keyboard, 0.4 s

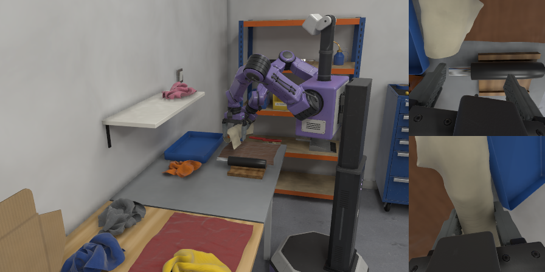R 183 597 1892, -43 86 25, -74 -50 44, 52. L 137 580 1707, 0 100 0, 87 0 -50, 94. Base. Camera 732, -1 32 95, 100 3 0

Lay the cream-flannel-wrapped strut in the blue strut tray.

R> x9 B 0 0 1.0
